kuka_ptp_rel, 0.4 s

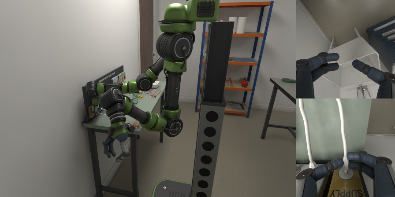R joints -23 36 56 -40 -100 -75, 652 -55 917, 7 0 -100, -9 100 -1, 6, tips 0 -12 128, 12 11 130, -12 12 130. L joints 44 -5 135 -53 -115 -100, 253 521 1052, 9 28 -96, -85 52 7, 27, tips 0 22 129, 12 -21 131, -12 -21 130. Torso joints 703. Base. Camera -25 1064 1544, 24 -90 -37, -97 -26 0

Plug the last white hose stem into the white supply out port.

R: PTP_REL {A1 0.37, A2 2.05, A3 -3.68, A4 0.16, A5 1.44, A6 0.74}
R: GRIP(0.0)
L: PTP_REL {A1 -0.18, A2 0.10, A3 -0.16, A4 -0.11, A5 -0.08, A6 0.08}
L: GRIP(26.7)
